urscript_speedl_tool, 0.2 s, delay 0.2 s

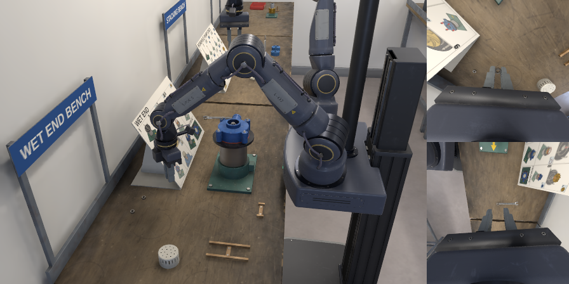R 68 486 1539, 0 100 0, -100 0 3, 25. L -166 764 1046, -1 100 0, 49 0 -87, 12. Base. Camera 888, -2 52 85, 100 3 0

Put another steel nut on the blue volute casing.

speedl(in_tool([0.000, 0.000, 0.000, 0.00, 0.00, 0.00]), a=5) # right
rq_move(197) # right
speedl(in_tool([0.228, 0.062, -0.136, -0.01, -0.03, -0.88]), a=5) # left
rq_move(234) # left
set_base([0.000, 0.000, 0.00])
